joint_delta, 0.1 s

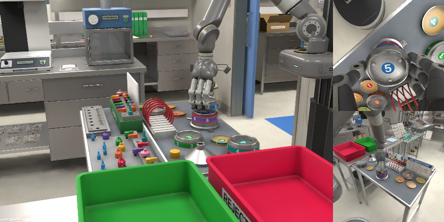R joints 30 42 45 115 -58 49 -24, 544 58 109, 0 0 -100, 59 81 0, 102, tips 0 -65 176, 30 54 178, 0 61 178, -30 54 178. Torso joints 884. Base. Camera 962 1497 539, -17 -94 -30, -98 18 -1

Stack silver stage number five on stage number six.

R499502498499499499501485t500513501i500495500m500489500r500493500
